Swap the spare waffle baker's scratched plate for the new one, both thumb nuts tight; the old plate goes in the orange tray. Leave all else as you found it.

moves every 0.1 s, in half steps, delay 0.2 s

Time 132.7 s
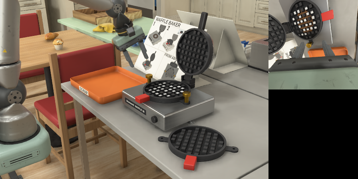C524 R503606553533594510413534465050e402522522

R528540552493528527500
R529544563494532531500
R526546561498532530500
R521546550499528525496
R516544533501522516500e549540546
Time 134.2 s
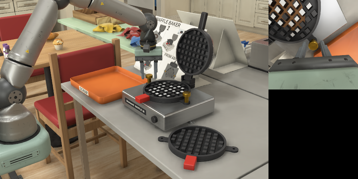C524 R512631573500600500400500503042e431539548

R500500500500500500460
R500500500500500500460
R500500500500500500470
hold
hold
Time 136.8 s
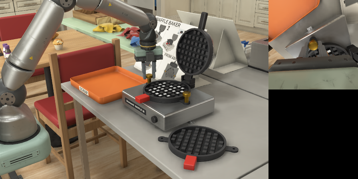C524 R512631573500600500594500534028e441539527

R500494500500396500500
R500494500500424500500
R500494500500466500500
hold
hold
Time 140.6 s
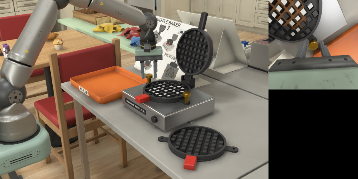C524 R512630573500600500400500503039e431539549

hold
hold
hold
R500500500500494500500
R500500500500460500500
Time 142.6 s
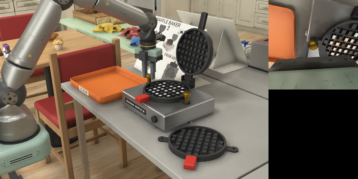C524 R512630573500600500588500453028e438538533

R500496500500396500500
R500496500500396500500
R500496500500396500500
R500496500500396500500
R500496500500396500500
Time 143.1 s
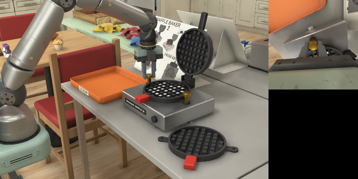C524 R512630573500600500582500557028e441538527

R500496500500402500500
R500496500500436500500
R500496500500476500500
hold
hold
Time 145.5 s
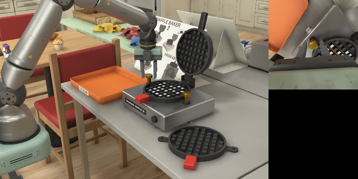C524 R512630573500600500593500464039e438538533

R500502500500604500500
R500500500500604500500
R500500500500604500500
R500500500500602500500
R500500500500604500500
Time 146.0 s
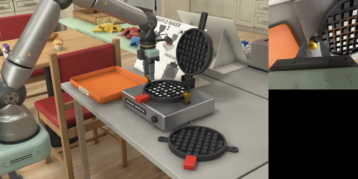C524 R512630573500600500511500401039e435538538

R500500500500604500500
R500502500500604500500
R500502500500604500500
R500500500500602500500
R500500500500602500500
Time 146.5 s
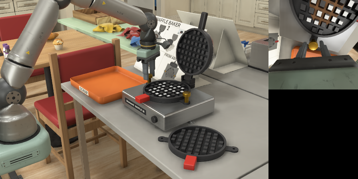C524 R512630572500600500423500437039e433538544

R500500500500604500500
R500500500500590500500
R500500500500552500500
hold
hold
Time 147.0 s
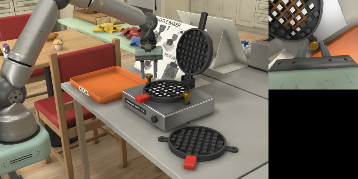C524 R512630573500600500400500503039e431539549

R500500500500498500461
hold
hold
hold
R500500500499488498500
R500500500500448500500
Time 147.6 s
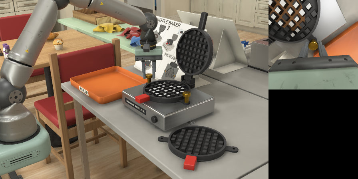C524 R512630573499600500400499503028e431539549

R500500500500412500500
R500500500500398500500
R500500500500396500500
R500500500500396500500
R500498500502396499500
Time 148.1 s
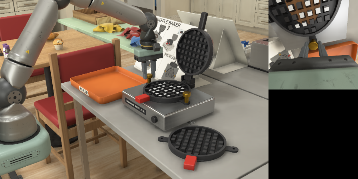C524 R512630573500600500419500441028e433538544

R500498500500396500500
R500498500500396500500
R500498500501396502500
R500498500501396502500
R500498500500396500500
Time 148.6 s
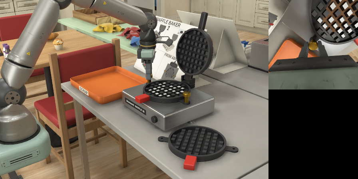C524 R512630573500600500505500400028e435538539

R500498500502396499500
R500498500502396499500
R500498500500396500500
R500498500501396502500
R500496500501398502500
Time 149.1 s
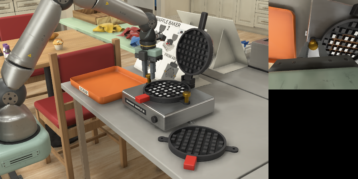C524 R512630573500600500587500450028e438538533

R500496500501398502500
R500496500501396502500
R500496500501396502500
R500496500500396500500
R500496500500396500500
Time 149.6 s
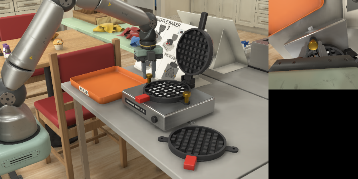C524 R512630573500600500585500553028e441538527

R502496499500408500500
R502496499500448500500
hold
hold
R500500500500500500500
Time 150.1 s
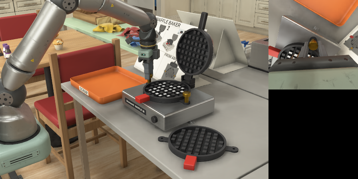C524 R512630573500600500537500593028e443539524

hold
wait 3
R500500500500500500511
hold
hold
hold
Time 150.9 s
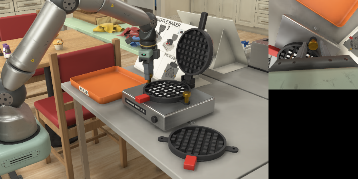C524 R512630573500600500536500593039e443539524

R500500500500526500500
R500498500500568500500
R500496500500596500500
R500498500500602500500
R500500500500604500500
R500500500500604500500
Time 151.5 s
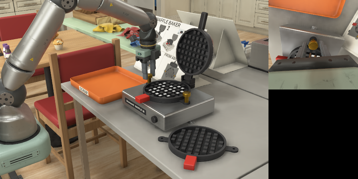C524 R512630573500600500585500553039e441538527

R500500500500604500500
R500500500500604500500
R500500500500604500500
R500500500500602500500
R500502500500604500500
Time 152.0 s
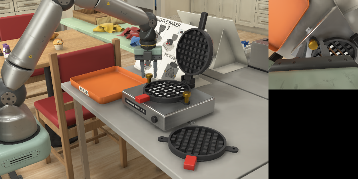C524 R512630573500600500591500458039e437537533

R500502500500604500500
R500500500500604500500
R500500500500604500500
R500500500500604500500
R500500500500604500500
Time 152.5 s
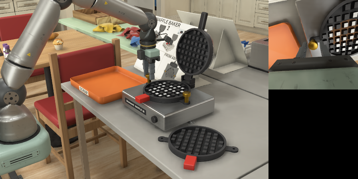C524 R512630573500600500524500403039e435538539

R500500500500604500500
R500502500500604500500
R500502500500602500500
R500500500500602500500
R500500500500604500500
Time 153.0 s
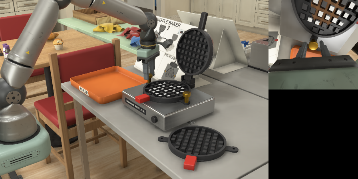C524 R512630573500600500432500427039e433538545

R500500500500604500500
R500500500500580500500
R500500500500538500500
hold
hold
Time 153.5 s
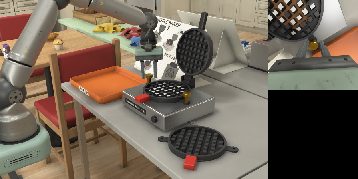C524 R512630573500600500400500503039e431539549

R500500500499498498461
hold
R500500500500500500500
hold
R500500500500476500500
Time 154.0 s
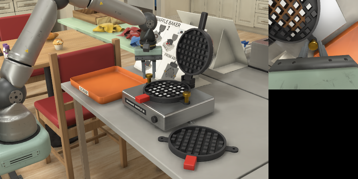C524 R512630573500600500400500503028e431539549

R500500500500434500500
R500500500500406500500
R500500500500398500500
R500500500501396502500
R500500500501396502500
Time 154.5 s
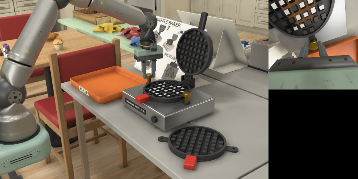C524 R512630573500600500412500453028e432538545

R500498500500396500500
R500498500500396500500
R500498500500396500500
R500498500500396500500
R500498500500396500500
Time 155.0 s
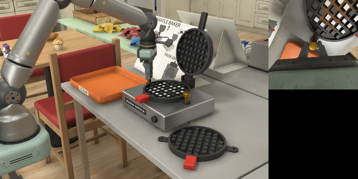C524 R512630573500600500491500400028e435538540

R500498500500396500500
R500498500500396500500
R500498500500396500500
R499498498500396500500
R499496498500396500500
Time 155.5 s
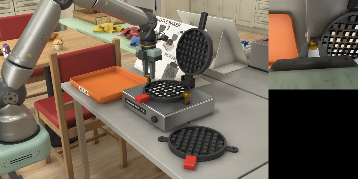C524 R512630573500600500579500438028e437538534

R499496498500398500500
R500496500500398500500
R500496500500396500500
R502496499500396500500
R502496499500396500500
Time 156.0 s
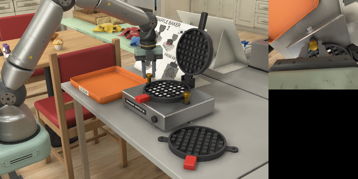C524 R512630573500600500595500532028e440538528

R502496499500396500500
R502496499500420500500
R502496499500462500500
R502496499500490500500
hold
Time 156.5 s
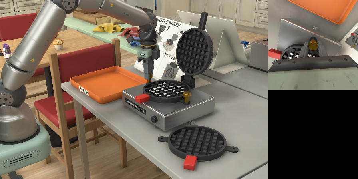C524 R512630573500600500539500592028e443539524

hold
R500500500500500500500
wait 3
R500500500500502500511
hold
R500500500500500500500
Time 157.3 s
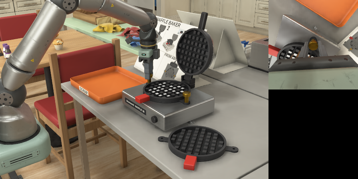C524 R512630573500600500537500593034e443539524

hold
R500500500500518500500
R500498500500558500500
R500496500500590500500
R500498500500602500500
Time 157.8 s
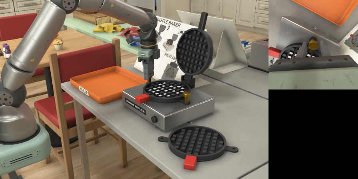C524 R512630573500600500562500578039e442539525

R500500500500604500500
R500500500498604501500
R500500500498604501500
R500500500500604500500
R500500500500604500500
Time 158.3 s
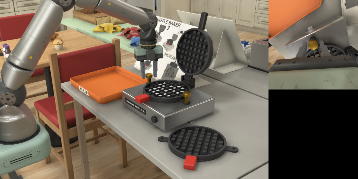C524 R512630573500600500600500491039e439538531

R500502500500604500500
R500502500500602500500
R500500500500602500500
R500500500500604500500
R500500500500604500500
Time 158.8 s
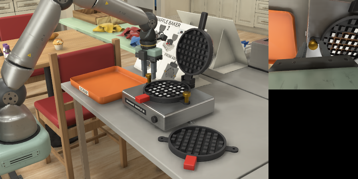C524 R512630573500600500555500417039e436538537

R500500500500604500500
R500500500500604500500
R500500500500604500500
R500502500500604500500
R500502500500602500500
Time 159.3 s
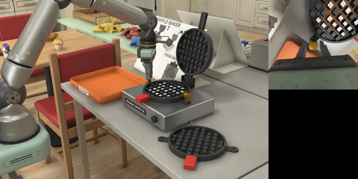C524 R512630573500600500460500408039e433538542

R500500500500602500500
R500500500500604500500
R500500500500604500500
R500500500500588500500
R500500500500546500500
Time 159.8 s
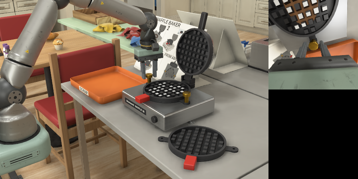C524 R512630572500600500400500491039e431539548

R500500500500512500500
hold
R500500500500500500461
hold
hold
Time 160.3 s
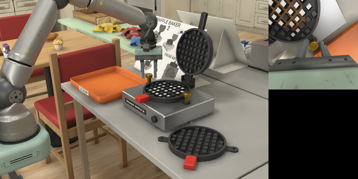C524 R512630573500600500400500504030e431539550

hold
R500500500500482500500
R500500500500442500500
R500500500500410500500
R500500500500398500500
